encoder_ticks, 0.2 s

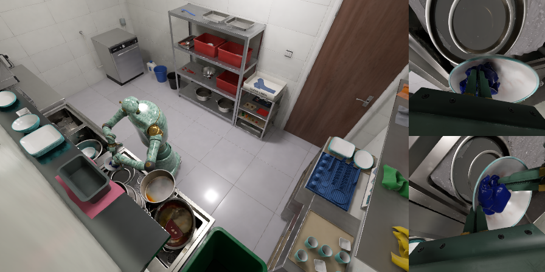R joints 67 19 -64 116 84 -116 140, 478 6 894, 36 29 -89, 31 86 40, 2. L joints 82 45 -79 112 104 -79 -23, 487 101 876, 10 -43 -90, 93 -29 24, 5. Torso joints 253. Base. Camera 619 1387 2499, -46 -46 -76, -71 70 1
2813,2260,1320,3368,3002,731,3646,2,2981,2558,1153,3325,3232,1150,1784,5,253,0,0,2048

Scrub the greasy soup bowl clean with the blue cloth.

2809,2262,1324,3374,2992,738,3646,0,2986,2509,1142,3318,3211,1147,1830,4,253,0,0,2048
